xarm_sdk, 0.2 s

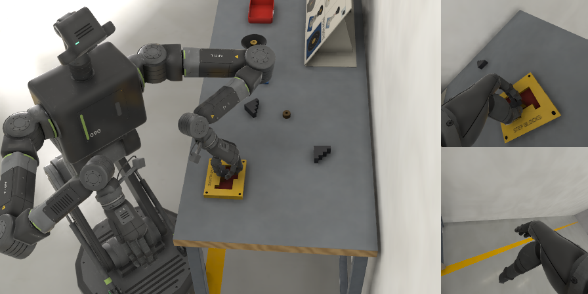R 512 -156 244, 0 0 -100, 100 0 0, 96, tips 15 -12 123, 21 106 124, 4 106 125, -13 107 122, -28 104 102. L 337 239 40, -10 -6 -99, -70 -71 11, 15, tips 15 -29 124, 23 -52 125, 6 -66 125, -10 -43 56, -22 -42 50. Base. Camera 1375 -462 1552, -56 37 -74, 62 78 -7
right.set_servo_cartesian([511.8, -156.3, 243.6, -179.8, 0.0, 90.0])
right.set_gripper_position(850)
right.move_thumb(15.0, -12.0, 123.1)
right.move_index(21.1, 105.6, 124.2)
right.move_middle(4.0, 106.3, 125.3)
right.move_ring(-12.5, 106.7, 121.6)
right.move_little(-28.1, 104.3, 102.2)
left.set_servo_cartesian([337.5, 239.4, 40.5, 173.7, 1.5, -44.7])
left.set_gripper_position(135)
left.move_thumb(15.3, -28.6, 123.9)
left.move_index(23.4, -52.1, 125.1)
left.move_middle(5.8, -65.6, 125.5)
left.move_ring(-10.0, -43.3, 55.8)
left.move_little(-21.8, -41.9, 50.4)
base.move(0.0, 0.0, 0.0)

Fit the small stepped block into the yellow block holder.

right.set_servo_cartesian([511.6, -156.2, 243.8, -179.9, 0.1, 90.0])
left.set_servo_cartesian([334.7, 237.4, 36.4, 178.1, 1.4, -44.6])
left.set_gripper_position(2)
left.move_thumb(15.4, -45.6, 118.9)
left.move_index(21.7, -45.4, 122.2)
left.move_middle(6.0, -56.0, 122.1)
left.move_ring(-10.1, -43.6, 55.6)
left.move_little(-21.5, -41.9, 50.4)
base.move(-0.1, 0.1, 0.0)
